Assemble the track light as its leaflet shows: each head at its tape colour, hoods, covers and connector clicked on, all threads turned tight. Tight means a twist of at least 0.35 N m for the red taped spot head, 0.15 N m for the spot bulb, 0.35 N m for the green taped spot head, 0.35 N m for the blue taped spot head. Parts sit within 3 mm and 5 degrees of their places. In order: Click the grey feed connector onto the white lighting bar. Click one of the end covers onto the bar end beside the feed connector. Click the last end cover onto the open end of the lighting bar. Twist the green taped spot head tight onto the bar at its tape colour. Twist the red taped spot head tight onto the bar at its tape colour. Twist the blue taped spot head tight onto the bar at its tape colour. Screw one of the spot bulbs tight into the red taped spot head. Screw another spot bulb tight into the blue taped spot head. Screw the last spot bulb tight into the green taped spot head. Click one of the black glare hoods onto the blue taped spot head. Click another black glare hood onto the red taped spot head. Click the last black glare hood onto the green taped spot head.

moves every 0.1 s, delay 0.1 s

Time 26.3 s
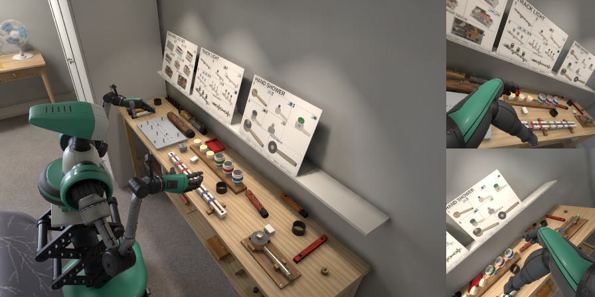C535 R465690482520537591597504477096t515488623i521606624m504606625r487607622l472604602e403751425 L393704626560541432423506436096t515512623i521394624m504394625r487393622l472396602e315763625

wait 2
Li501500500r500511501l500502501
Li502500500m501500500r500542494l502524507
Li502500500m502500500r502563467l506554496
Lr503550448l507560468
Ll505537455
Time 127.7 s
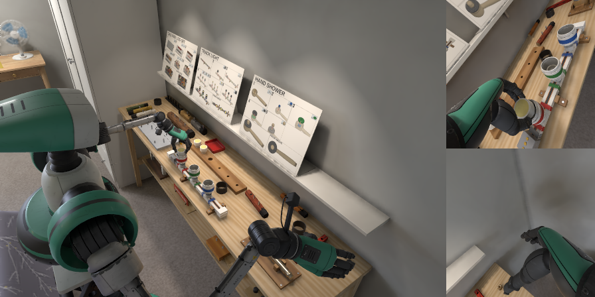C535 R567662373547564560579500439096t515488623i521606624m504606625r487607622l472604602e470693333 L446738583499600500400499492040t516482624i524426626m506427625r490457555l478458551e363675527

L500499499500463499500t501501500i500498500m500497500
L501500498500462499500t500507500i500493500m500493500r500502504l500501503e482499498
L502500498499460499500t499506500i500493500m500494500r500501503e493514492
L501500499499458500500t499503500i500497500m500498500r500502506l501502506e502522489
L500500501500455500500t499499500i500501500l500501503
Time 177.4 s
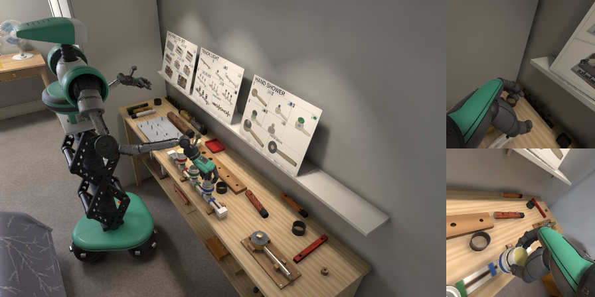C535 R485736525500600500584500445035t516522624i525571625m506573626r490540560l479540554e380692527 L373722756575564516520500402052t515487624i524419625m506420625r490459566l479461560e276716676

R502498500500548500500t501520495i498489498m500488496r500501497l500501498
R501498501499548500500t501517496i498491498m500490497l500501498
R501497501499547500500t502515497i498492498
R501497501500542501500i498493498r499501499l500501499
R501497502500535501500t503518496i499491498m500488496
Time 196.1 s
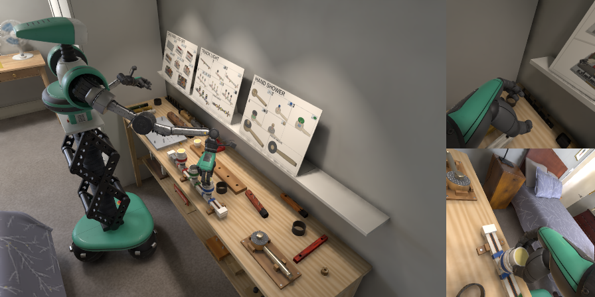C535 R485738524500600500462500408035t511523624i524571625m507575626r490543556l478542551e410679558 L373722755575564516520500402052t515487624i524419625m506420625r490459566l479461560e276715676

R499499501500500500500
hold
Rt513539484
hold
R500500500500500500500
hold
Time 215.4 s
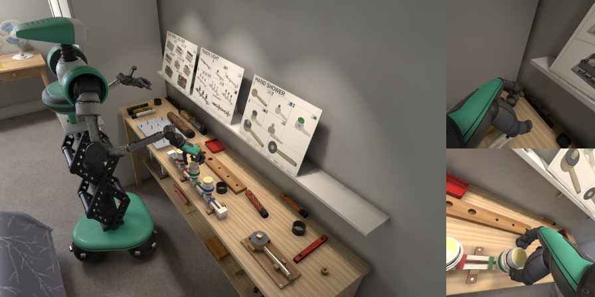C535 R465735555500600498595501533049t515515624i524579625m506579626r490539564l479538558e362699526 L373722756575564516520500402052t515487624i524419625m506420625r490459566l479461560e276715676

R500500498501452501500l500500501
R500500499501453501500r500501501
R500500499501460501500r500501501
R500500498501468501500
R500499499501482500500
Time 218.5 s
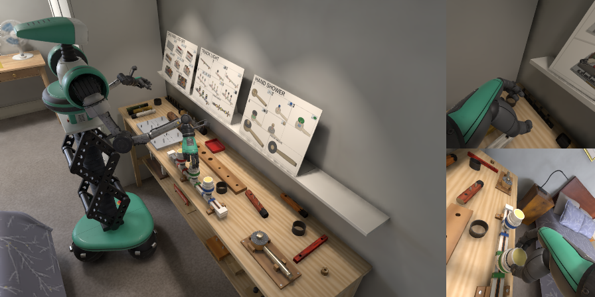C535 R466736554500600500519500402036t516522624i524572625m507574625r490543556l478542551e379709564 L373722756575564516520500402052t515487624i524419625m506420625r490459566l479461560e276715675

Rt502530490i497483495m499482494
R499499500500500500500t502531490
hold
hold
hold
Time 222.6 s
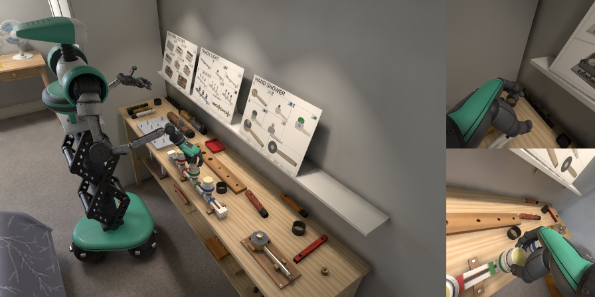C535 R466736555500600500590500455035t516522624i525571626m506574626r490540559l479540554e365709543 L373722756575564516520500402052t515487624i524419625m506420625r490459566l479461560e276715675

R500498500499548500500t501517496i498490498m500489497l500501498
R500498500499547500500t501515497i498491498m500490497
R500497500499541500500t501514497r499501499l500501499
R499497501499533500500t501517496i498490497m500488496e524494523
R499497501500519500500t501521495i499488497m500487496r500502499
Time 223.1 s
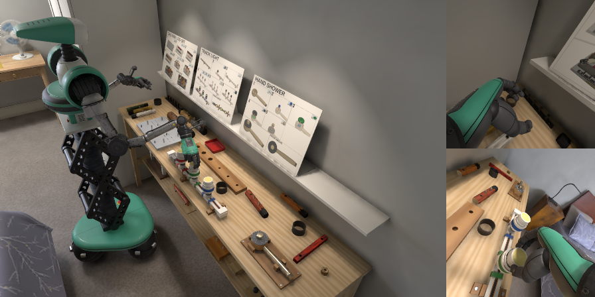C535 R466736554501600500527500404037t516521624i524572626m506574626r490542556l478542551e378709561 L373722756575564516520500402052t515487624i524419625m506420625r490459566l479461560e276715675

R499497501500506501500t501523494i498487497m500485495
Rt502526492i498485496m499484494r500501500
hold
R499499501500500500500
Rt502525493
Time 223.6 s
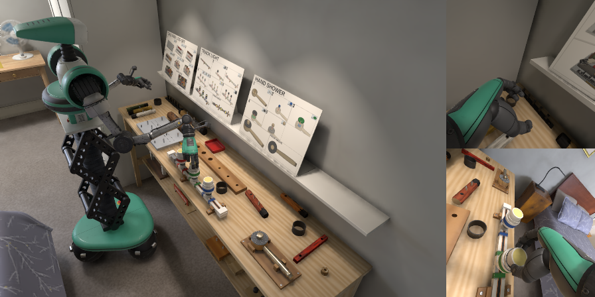C535 R466736554500600500516500401036t516522624i524571626m506574626r490543556l478542551e380709563 L373722756575564516520500402052t515487624i524419625m506420625r490459566l479461560e276715675

hold
hold
R499499500500500500500
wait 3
Rt502524493i498486496m500485495
R499498501500498500500t501512498i499493499m500493498
R499497501500494501500t499500500i500501500m500500501
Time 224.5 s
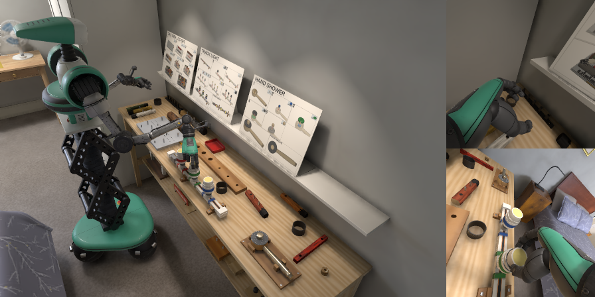C535 R466736554501600500515500401036t516522624i524571625m506574626r490543556l478542551e380709562 L373722756575564516520500402052t515487624i524419625m506420625r490459566l479461560e276715675

R499497501500484501500t500499500m500501500
R499498501500473500500t499499500i500501500m500501500
R498498500500462500500t500498500i500501500m500501499
R498499500500455500500t500497500i500503500m500503500
R499500500500452500500t499494500i499506500m500506499r500500503l500500502e472495459
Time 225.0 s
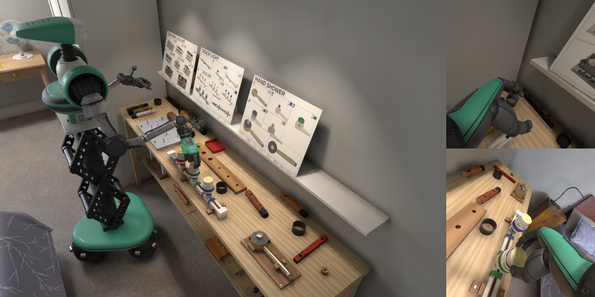C535 R466735554500600500559500419042t516519625i525575626m505577626r490543556l478542551e370710551 L373722756575564516520500402052t515487624i524419625m506420625r490459566l479461560e276715675

R499501500500451500500t499496500m501504499r500497506l501498505
R499500499500451500500i499502500m501500500r500499504l500499503
R499500499500452500500m501498500r500498504l501498505
R499500499501452500500r500498503
R499501499501451500500r500498503
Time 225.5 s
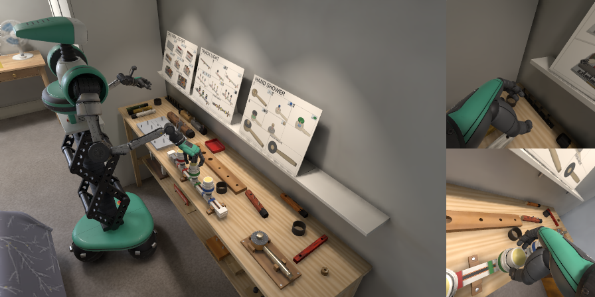C535 R465736555500600498600500496050t515515625i524579626m507579626r490541562l479540557e361702530 L373722756575564516520500402052t515487624i524419625m506420625r490459566l479461560e276715675

R499500498501451500500r500500502l500500502
R500500498501452501500e517478481
R500500498501452501500r500501502
R500500499501453501500
R500500499501458500500
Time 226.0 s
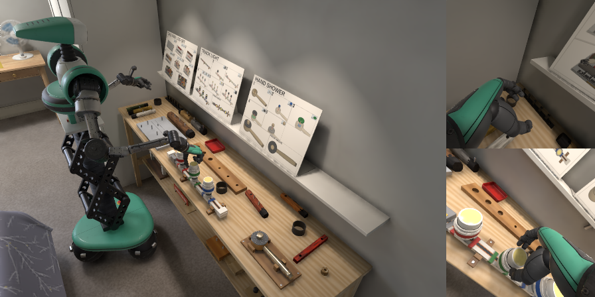C535 R465736554500600498564501577049t515515625i524579626m507579626r490540566l479539560e371690520 L373722756575564516520500402052t515487624i524419625m506420625r490459566l479461560e276715675

R500499499501467500500
R500499499501481501500
hold
hold
hold
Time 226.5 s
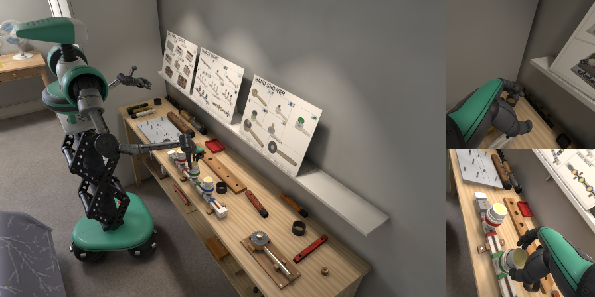C535 R465735554500600499529501596049t515515625i524579626m507579626r490540566l479539560e378687521 L373722756575564516520500402052t515487624i524419625m506420625r490459566l479461560e276715675

R500500500500501500500t500506500i500495500m500495500
R500500500500504500500t500510500
R500500500500515500500t500505500i500494500m500495500
R500500500500527500500t500499500i500493500m500494500
R500499500500538499500t501514497i499492498m499492498r500500499l500500499
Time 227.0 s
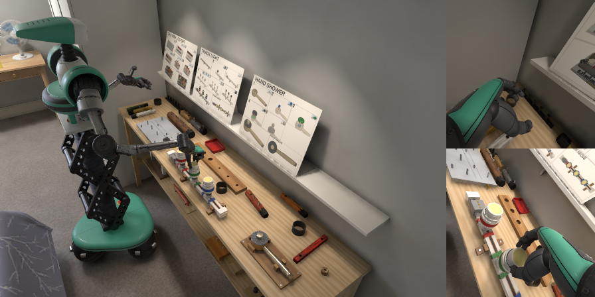C535 R465736554499600500549501587040t515519625i524573626m507575626r490540566l479539560e373689520 L373722756575564516520500402052t515487624i524419625m506420625r490459566l479461560e276715675

R500499500500546499500t503532490i499486496m499485494r500500497l501500497e469516502
R501499499500549499500t505543483i498481494m499479491
R501498500500549499500t505539484r500500497l501501497
R501498500500549499500t504539484i497479493m499477491r500500497
R502498500500549499500t503537486i497480494m499478492r500500497l500500498
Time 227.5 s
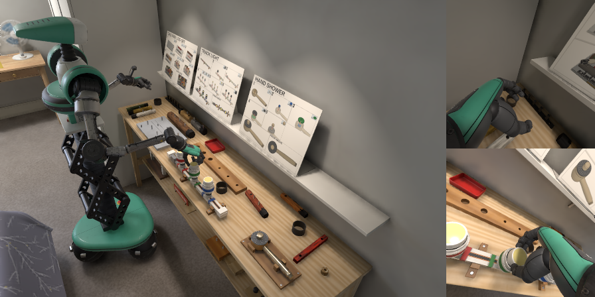C535 R465736555500600500598500517035t516523624i524572625m507574625r490540562l479540556e361698525 L373722756575564516520500402052t515487624i524419625m506420625r490459566l479461560e276715675

R502497500500549499500t502533488i497482495m499480493r500500497l500500498
R501497499499549499500t502530490i498484496m499483494r500500497l500500498
R501497499499549500500t501526492i498486496m499485495l500501498
R501497499499549500500t501523494i498487497m499486496r500501498l500501498
R500497499499549500500t500521494i498488497l500501498
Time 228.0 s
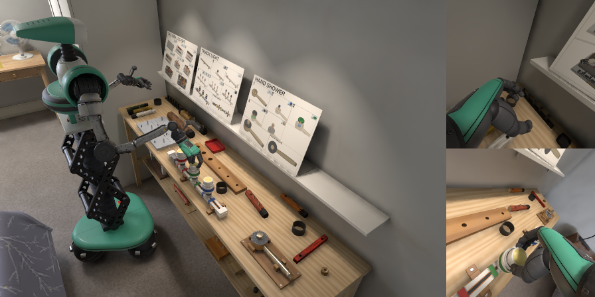C535 R466736555500600500573501432036t516522624i524572625m506574626r490540558l479541553e368709545 L373722756575564516520500402052t515487624i524419625m506420625r490459566l479461560e276715675

R500497499499548499500t500521495i499489498m500487496r500501498
R499497499499541500500r499501499l500501499e528498531
R499497500499532500500t500524493i499488497m500486495r499501499
R499497500499519500500r499502499
Ri498488497
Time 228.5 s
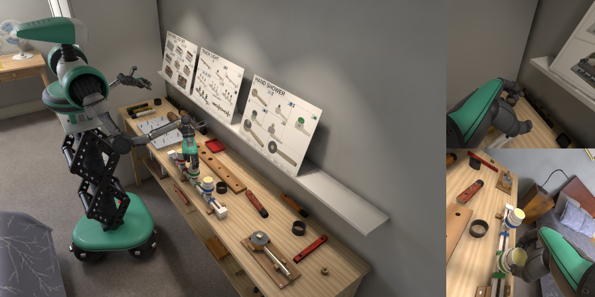C535 R466736554500600500515500401036t515522624i524571626m507574626r490542556l478542551e380708561 L373722756575564516520500402052t515487624i524419625m506420625r490459566l479461560e276715675

Rt501524493
hold
R499499500500500500500
hold
hold
hold
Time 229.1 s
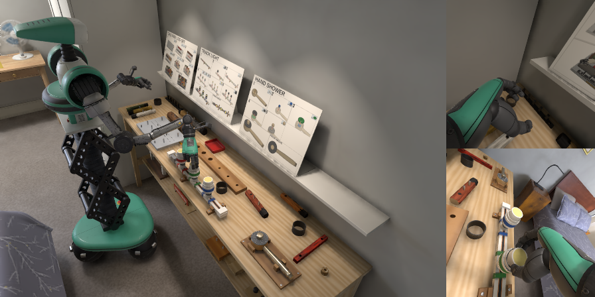C535 R467737554500600500513500401036t515522624i524571626m507574626r489543556l478542551e381708561 L373722756575564516520500402052t515487624i524419625m506420625r490459566l479461560e276715675

R499499500500500500500
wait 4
R499498500500498500500t501512498i499494499m500493498
R498497501499495500500t500499500i500501500m500500501
R498497501499484500500m500501500
R498498500500473500500t499499500i500501500m500501500
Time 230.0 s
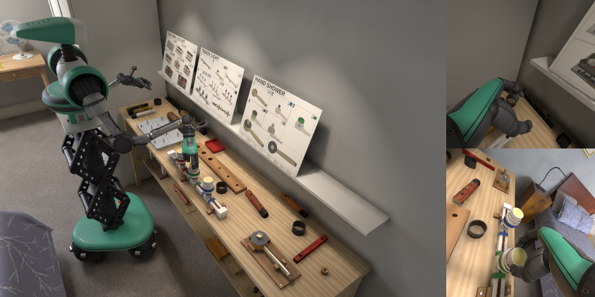C535 R466736554500600499524499403039t516520625i524573626m507576627r489543556l478542551e379709559 L373722756575564516520500402052t515487624i524419625m506420625r490459566l479461560e276715675

R498498500500462500500t499498500i500501500m500502499
R499499500500455500500t499497500i500502500m500503500
R499500500500451500500t499494500i500506500m500504500r500499502l500500502e472494458
R499501500500451500500t499496500m500502500r500498506l501498505
R499500499501451500500i499503500r500499504l501497505
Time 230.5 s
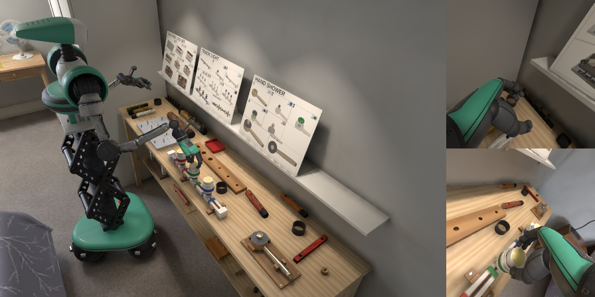C535 R466736555500600499588500452049t515515625i524579626m507580626r490542558l478541553e365707540 L373722756575564516520500402052t515487624i524419625m506420625r490459566l479461560e276715675

R499500499501451500500r501497504l501498505
R499500499501451500500i500499500r501498504l500500503
R499500499501451500500l500500502
R499500498501451500500r500500502l500500502
R500500498501451500500r500501501e516477482
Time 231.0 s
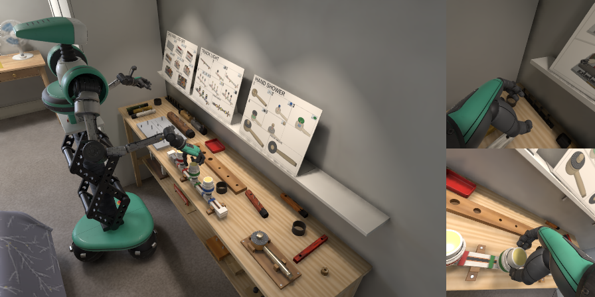C535 R465736555499600499591501541050t515515625i524579626m507580626r491539564l478539559e363695521 L373722756575564516520500402052t515487624i524419625m506420625r490459566l479461560e276715676

R500500499501451500500r500501501
R500499499501452500500
R500500499501458501500r499500501
R501499499501466501500
R501499499501480500500
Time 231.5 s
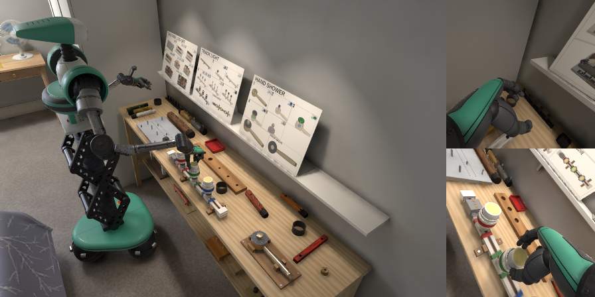C535 R465736554500600499534501594050t515515625i524579626m507580626r490540566l478540560e377686520 L373722756575564516520500402052t515487624i524419625m506420625r490459566l479461560e276715675

hold
R499500500
hold
Rt500503500i500496500m500496500
R500500500500501500500t500508500i500490500m500491500
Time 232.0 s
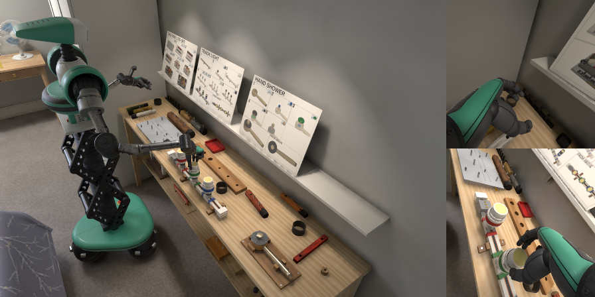C535 R465736554500600500528500596048t515515625i524578626m507579626r490540566l478540560e378685520 L373722756575564516520500402052t515487624i524419625m506420625r490459566l479461560e276715675

R500500500500505500500t500512500i500488500m500487500
R500500500500516500500i500493499m500497499
R500500499500528500500t501508499i499495499m499495498
R500500499500539500500t503524493i498488496m499487495r500501498l501500498
R500499500500546500500t505538485i497479493m499479491r500500497e470515500
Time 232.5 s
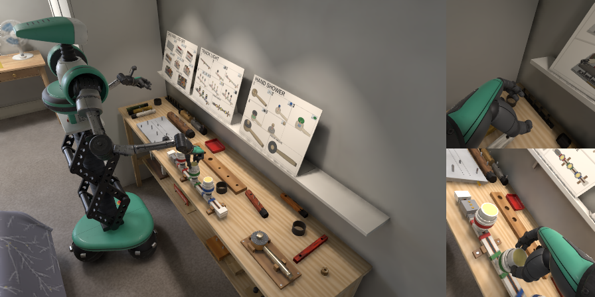C535 R465736554500600500562501578037t515521625i524571626m506574626r490540565l479540559e370689518 L373722756575564516520500402052t515487624i524419625m506420625r490459566l479461560e276715675

R501499500500550499500t505541482i497476492m499476490l501500497
R501498500500551499500t505541483i496475492m499475490r500500497
R501498500500551499500r500500497l501500498
R501498499500551499500r500500497l500500498
R501497499500550500500r500500497l500500498
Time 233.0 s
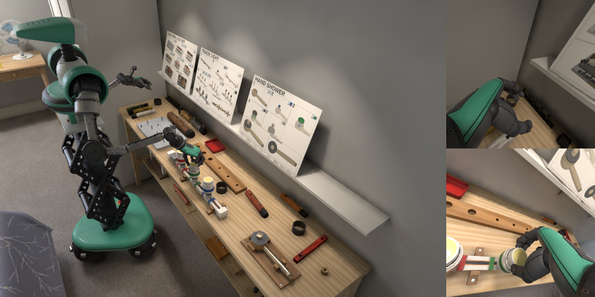C535 R465737555500600500600500496035t516522624i524571626m506573626r490540561l479540555e361700527 L373722756575564516520500402052t515487624i524419625m506420625r490459566l479461560e276715675

R501497499499549500500
R501497499499544499500t503539484i497476492m499476491r500501497l500501498
R500497499499535499500t503539485m500477492l500501498
R499497499499519500500t503538485i497477493m500478492l500501498
R499497499499506500500t502537486i497478493m500479492r500501499l500501498
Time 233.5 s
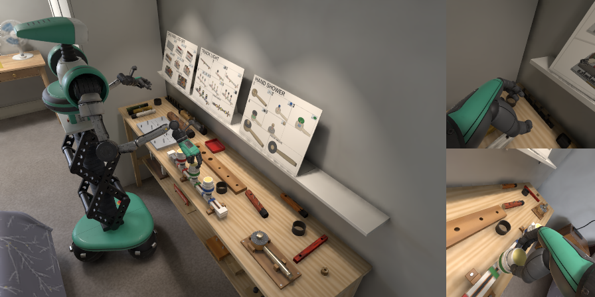C535 R466737554500600500574500433035t515522624i524570626m507573626r490540557l478541552e368708542 L373722756575564516520500402052t515487624i524419625m506420625r490459566l479461560e276715675

Rt502535487i497479494
Rt502534488i497480494m499480492r500502499
R499497499500501500500t502533488
R499497500500505500500t502533489i497481494m499481493
R499497500500510500500t502532489
R499497500500513500500
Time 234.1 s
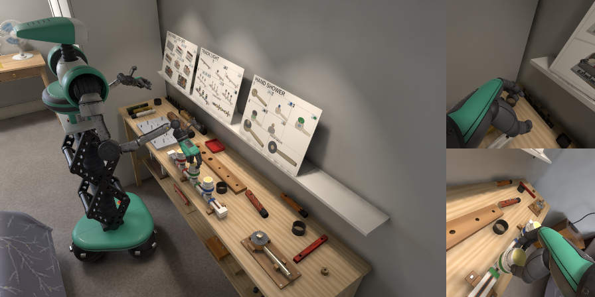C535 R466737554500600500569500428035t515522624i524570626m506573626r490542556l478542551e370708545 L373722756575564516520500402052t515487624i524419625m506420625r490459566l479461560e276715675

R499497500499514500500
R499497500499514500500t502534488i498480494m500480492
R498497500500513500500
R498497500500513500500
R499497500500514500500
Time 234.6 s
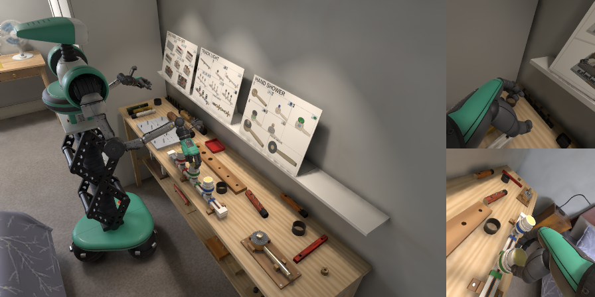C535 R466737554500600500549500413035t514522624i526570626m508574626r490543556l478542551e374709551 L373722756575564516520500402052t515487624i524419625m506420625r490459566l479461560e276715675

R499497500500514500500
R498497500500514500500t506533489
R498497500500514500500e510497508
R498497500500513500500i496482495
R498497500500510500500t508532490m498480493
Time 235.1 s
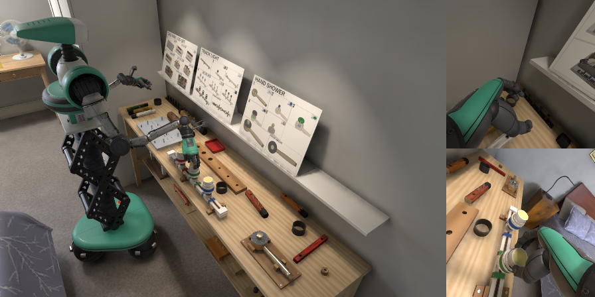C535 R467737554500600500525500403035t511522624i526569626m508574626r490542556l478542551e379708557 L373722756575564516520500402052t515487624i524419625m506420625r490459566l479461560e276715675

R498497500500507500500
R497497500500505500500t510531490i496483495
R497497500500505500500i496484495m498481493
R498497501500505501500t510530490
R498497501500505501500
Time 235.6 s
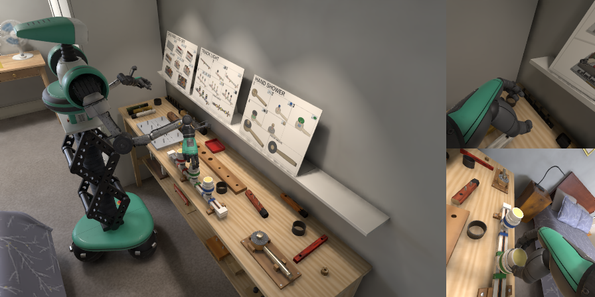C535 R467737554501600500513500401035t512521624i526569626m508574626r490542556l478542551e381708559 L373722756575564516520500402052t515487624i524419625m506420625r490459566l479461560e276715675

R498497501500505500500t510531490i496483495
R498497501500505500500t510532490m498480493
R498497501500505500500
R498497501500505500500
R498497501500505500500
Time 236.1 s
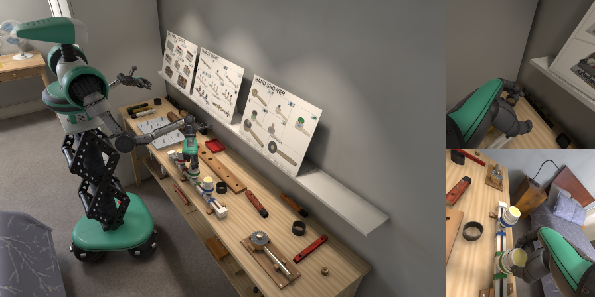C535 R467737554500600499505499400035t513521624i525569626m508574626r490543556l478542551e383707561 L373722756575564516520500402052t515487624i524419625m506420625r490459566l479461560e276715675

R499499500500498500500
R498499500500497500500t512532489i496482494
R498498501
hold
hold
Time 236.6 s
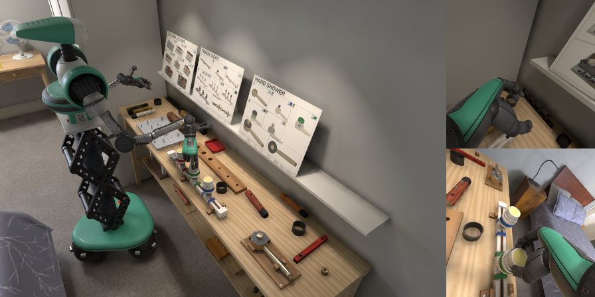C535 R467737554501600499506499400035t513521624i525569626m508573626r490542556l478542551e383707561 L373722756575564516520500402052t515487624i524419625m506420625r490459566l479461560e276715675

Rt507517496i498491498m499490497 L496507509500499501500t500505500i500495500m501494500e496498508
R498497501t501500500i501500500m500499500 L492516519499497501500t500508500i500492500m501491500e496497512
Rt500499500i500501500m500501500 L489522527499496502500
R499495501t500499500i499501500m500501500 L488525530499495502500
R499487500501498498500t500499500i499501500m500501500 L488527532499495502500
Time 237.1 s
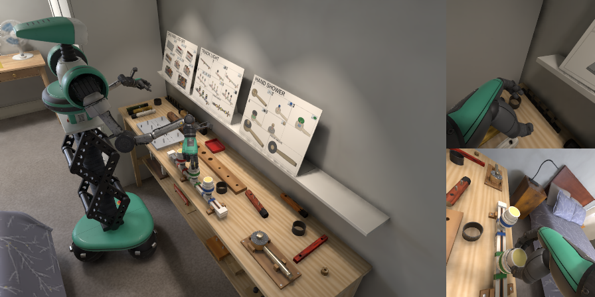C535 R466736554501600499505499400039t513519624i526571626m508576627r490542556l478542551e383707561 L370729764572566518525500403067t515494624i524412625m507412625r490459566l479461560e276714680

R498480499502496496500t500498500i500502500m500502500 L488529533499495503500
R497481498504493493500t501493500i500509499m499507499r500500503l500499503 L489530534500494503500
R497485498506490490500i499509499m499506499r500499504 L491531533500494503500e513498514
R496487496507488489500t501496500m499502499r500497504l501498506 L496530529499495503500
R494487495507488488500t501499500i499502500r500498505 L500528526499495503500
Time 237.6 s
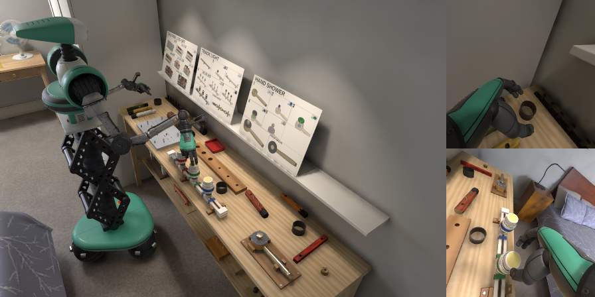C535 R466727554513599507518505402053t514513624i525580625m507582626r490542559l478540554e375710556 L364746782567570524534500406068t515495624i524412625m507411625r490459566l479461560e282713687

R493487494506488488500i499500500r500499505l500500503 L506524519
R492487493506488488500r500501503l500500502 L510519511500498501500
R491487491507488488500r500500502 L508510504
R491487490507488488500r500500502 L504503501
R493486490506488488500l501500501
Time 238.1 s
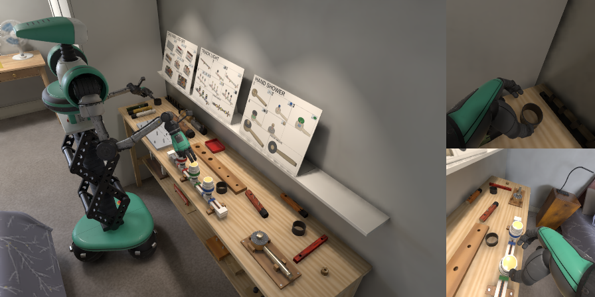C535 R462720551531592524542510410053t515513624i524581625m507581625r490540565l478539558e359713550 L367756790565572526538499407068t515495624i524412625m507411625r490459566l479461560e290712690

R496485491506488488500
R504485494506488488500
R513488497507488488500
R520493500507488488500
R525499503506488488500
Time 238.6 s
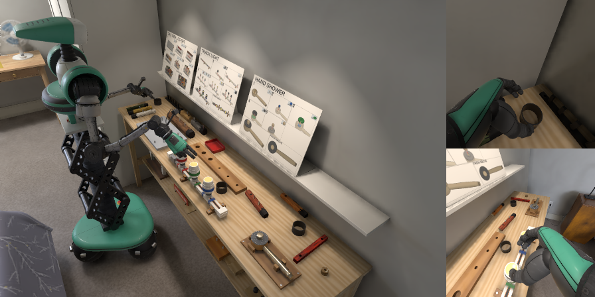C535 R465712549542580543564508423053t515513624i523581625m507581625r490540566l479539559e352713547 L367756790565572526538500407068t515495624i524412625m507411625r490459566l479461560e290712690

R528507507506488488500
R530514511506489489500
R528517512505491491500
R523516511504494494500
R513510507502498497500
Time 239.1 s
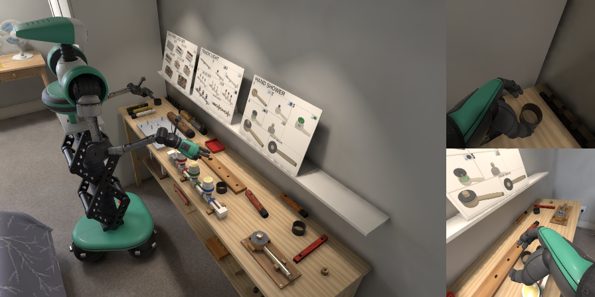C535 R480717554546566560579501438053t515513624i523581625m507581625r490540566l479539559e357712547 L367756790565572526538500407068t515495624i524412625m507411625r490459566l479461560e290712690

hold
hold
hold
L502507499
L505514500
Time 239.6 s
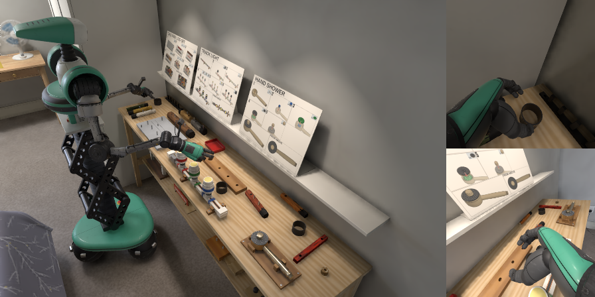C535 R482718555547564561579500439053t515513624i523581625m507581625r490540566l479539559e358712548 L367756790565572526538500407068t515495624i524412625m507411625r490459566l479461560e291712690

L508517502
L510516504501499501500
R500500500 L510514504
L510512503
L508509503
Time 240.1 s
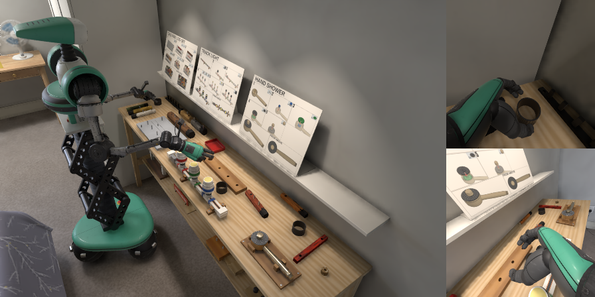C535 R482719555547564561579500439053t515513624i523581625m507581625r490540566l479539559e358712548 L372765791564572527538501408068t515495624i524412625m507411625r490459566l479461560e299711692

L507507503
hold
L501501501
hold
hold
